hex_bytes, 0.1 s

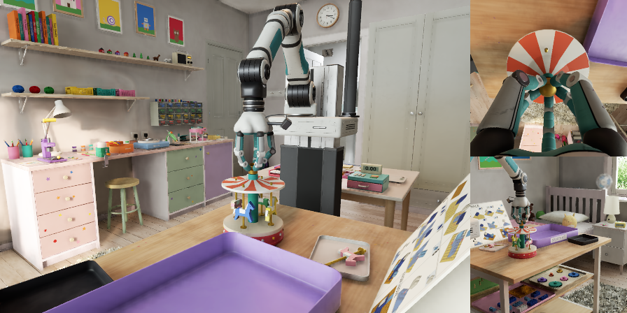R 49 154 802, 0 100 0, -100 0 -3, 22, tips 0 -19 146, 17 -5 145, 11 14 146, -11 16 146, -19 -7 146. Base. Camera 362, 0 16 99, 100 1 0

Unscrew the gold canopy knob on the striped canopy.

80080080080B802590D8E800800800800800800800800800800800800800800800800800800
